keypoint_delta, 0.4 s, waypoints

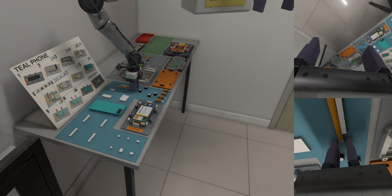R -70 590 983, 0 100 0, 33 0 94, 18. L 383 122 674, 0 100 0, -97 0 -24, 94. Base. Camera 1413, 0 56 83, 100 0 0

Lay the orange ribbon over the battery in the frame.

R499508499499500500499500499 L500500500 B500500500
